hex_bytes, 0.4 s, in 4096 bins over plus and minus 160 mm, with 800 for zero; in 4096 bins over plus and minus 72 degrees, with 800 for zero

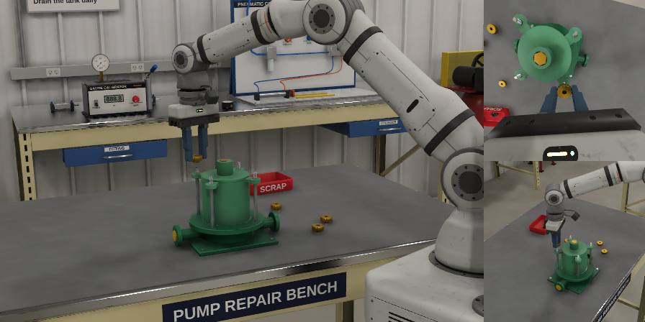R -115 345 1548, 1 100 0, -80 0 -61, 28. Camera 544, -1 23 97, 100 2 0

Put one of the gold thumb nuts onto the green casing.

7F8807897800800800D6C
